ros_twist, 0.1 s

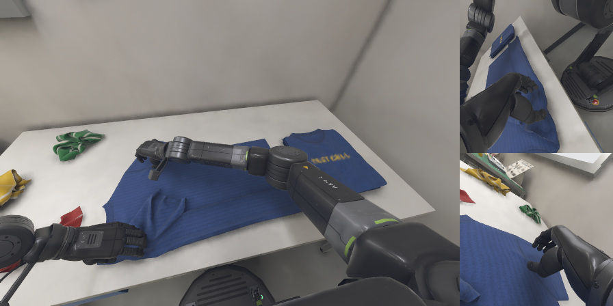R 553 205 858, 24 34 -91, 53 74 42, 33, tips 15 23 125, 22 70 126, 4 71 126, -13 72 122, -29 72 110. L 240 234 860, 0 0 -100, -4 100 0, 54, tips 15 -20 125, 21 -89 127, 4 -89 126, -12 -93 122, -27 -90 109. Base. Head -12 45. Camera 97 -14 1364, 65 -15 -74, -21 -98 1

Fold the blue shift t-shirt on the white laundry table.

right_twist: {linear: {x: 0.022, y: -0.186, z: 0.019}, angular: {x: -0.08, y: 0.19, z: -0.36}}
right_gripper: {position: 0.037}
right_thumb: {thumb_x: 0.000, thumb_y: 0.000, thumb_z: 0.000}
right_index: {index_x: 0.000, index_y: 0.000, index_z: 0.000}
right_middle: {middle_x: 0.000, middle_y: 0.000, middle_z: 0.000}
right_ring: {ring_x: 0.000, ring_y: 0.000, ring_z: 0.000}
right_little: {little_x: 0.000, little_y: 0.000, little_z: 0.000}
left_twist: {linear: {x: 0.088, y: 0.035, z: 0.034}, angular: {x: 0.00, y: -0.01, z: 0.27}}
left_gripper: {position: 0.052}
left_thumb: {thumb_x: 0.000, thumb_y: -0.035, thumb_z: -0.001}
left_index: {index_x: 0.000, index_y: 0.044, index_z: 0.003}
left_middle: {middle_x: 0.000, middle_y: 0.044, middle_z: -0.002}
left_ring: {ring_x: 0.000, ring_y: 0.034, ring_z: 0.000}
left_little: {little_x: -0.001, little_y: 0.058, little_z: -0.002}
cmd_vel: {linear: {x: 0.000, y: 0.000}, angular: {z: 0.00}}
head: {pan: 0.00, tilt: 0.00}
